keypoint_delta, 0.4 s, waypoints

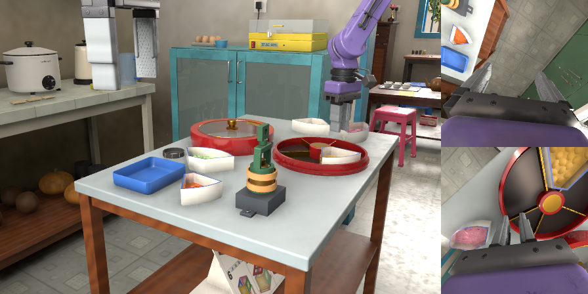R 320 267 1009, 0 100 -1, -82 0 -58, 22. L -109 58 467, 0 100 0, -24 0 -97, 94. Base. Camera 339, 0 31 95, 100 0 0

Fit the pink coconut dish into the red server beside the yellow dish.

R550505591481500514517499485 L500500500 B500500500
